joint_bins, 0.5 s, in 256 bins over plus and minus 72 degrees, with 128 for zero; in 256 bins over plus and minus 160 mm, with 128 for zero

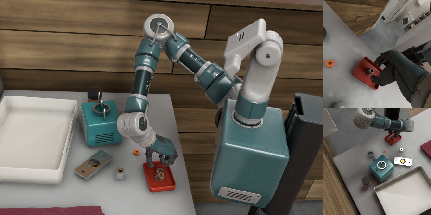R joints 113 28 -126 128 -54 79 50, 268 -100 73, -1 1 -100, -86 -51 1, 36, tips 15 21 124, 24 72 125, 7 73 125, -10 41 66, -22 39 59. Torso joints 623. Base. Camera 183 781 953, 9 -80 -59, -98 -19 11

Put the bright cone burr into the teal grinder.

127 115 133 103 120 149 91 96 128 128 128 128 128 128 128 128 128 128 128 128 128 128 128 127 128 128 128
